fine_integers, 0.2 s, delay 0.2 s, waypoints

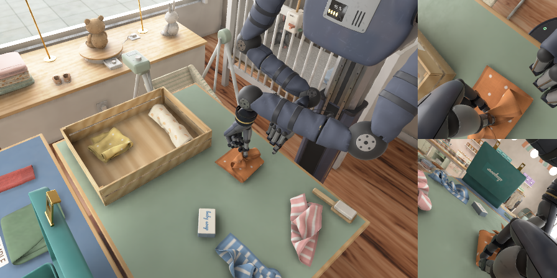R 244 -17 854, 46 3 -89, 89 7 46, 0, tips 14 41 124, 17 52 126, 6 43 69, -10 41 61, -21 40 56. L 350 -61 872, 16 53 -83, 13 83 55, 0, tips 16 -49 124, 15 -64 125, 7 -45 63, -10 -43 55, -22 -42 51. Base. Camera 872 328 1604, -46 -51 -72, -76 65 3
24429,-1675,85426,18845,20370,4915,0,1409,4138,12408,1733,5210,12561,611,4328,6872,-1011,4133,6112,-2108,3958,5561,35000,-6131,87240,2593,28936,8570,0,1559,-4904,12391,1508,-6409,12500,683,-4534,6329,-1044,-4343,5546,-2216,-4203,5063,0,0,0

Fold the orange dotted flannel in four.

24440,-1675,85417,18795,20310,5030,0,1497,4615,12258,1721,4730,12460,610,4339,6907,-1036,4064,6133,-2109,4052,5467,35013,-8227,85521,3428,27290,11111,18,1763,-6605,11672,1776,-4638,11908,685,-4457,6304,-1065,-4374,5533,-2101,-4028,5218,-60,-1,12
